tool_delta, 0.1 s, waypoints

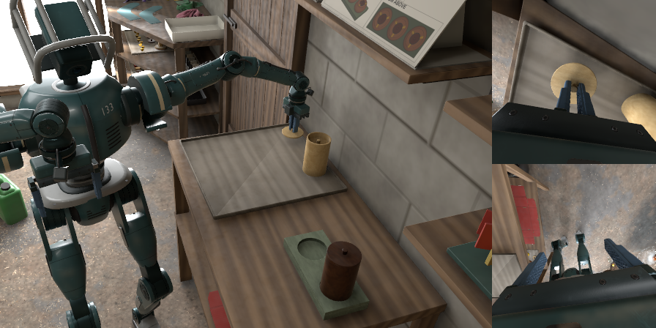R -357 667 769, 0 100 0, -83 0 -55, 110. L 230 953 1586, 0 100 2, 55 2 -84, 13. Base. Camera 1024, 2 58 81, 100 -4 0

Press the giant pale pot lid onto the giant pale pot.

R500500501 L499511490500501499487 B500500500
